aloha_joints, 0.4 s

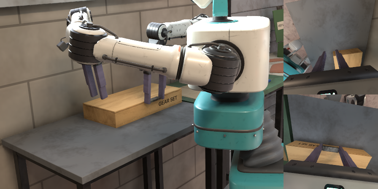R joints 97 64 -90 134 -89 93 -85, 348 -250 69, 9 -4 -99, 44 90 0, 70. L joints 103 12 -88 76 109 -91 -50, 473 -15 148, -8 -16 -98, 90 -44 0, 40. Torso joints 288. Base. Camera -60 1127 486, 31 -91 -27, -95 -30 -5
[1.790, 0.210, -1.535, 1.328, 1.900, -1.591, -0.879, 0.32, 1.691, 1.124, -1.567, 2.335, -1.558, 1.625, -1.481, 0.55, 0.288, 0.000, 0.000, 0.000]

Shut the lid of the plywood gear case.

[1.791, 0.210, -1.535, 1.328, 1.900, -1.591, -0.878, 0.32, 1.688, 1.123, -1.568, 2.328, -1.550, 1.626, -1.486, 0.71, 0.288, 0.000, 0.000, 0.000]
